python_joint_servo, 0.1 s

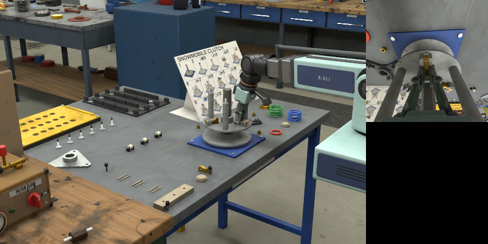R joints 18 84 43 46 4 -70 -19, 625 -173 109, 25 -1 -97, 1 100 0, 8. Torso joints 701. Base. Camera -334 1342 795, 59 -72 -36, -78 -62 -2
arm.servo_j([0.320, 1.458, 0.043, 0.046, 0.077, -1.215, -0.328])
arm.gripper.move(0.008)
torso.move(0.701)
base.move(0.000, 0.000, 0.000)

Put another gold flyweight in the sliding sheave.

arm.servo_j([0.315, 1.459, 0.047, 0.050, 0.063, -1.249, -0.319])
arm.gripper.move(0.000)
